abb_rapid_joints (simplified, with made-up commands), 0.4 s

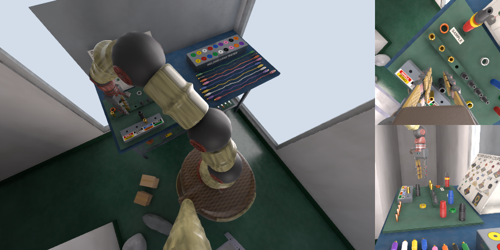R joints -26 26 22 83 0 48 -25, 604 278 989, 0 0 -100, 78 -62 0, 33. Torso joints 267. Camera 31 166 1735, 36 -20 -91, -48 -88 0
MoveAbsJ [-25.9,26.5,22.0,83.4,-0.1,47.6,-25.4], v10, fine, tool0;
g_MoveTo 32.9;
Set_torso [266.6];

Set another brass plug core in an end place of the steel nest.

MoveAbsJ [-26.8,37.4,18.6,71.4,0.2,52.0,-34.7], v200, fine, tool0;
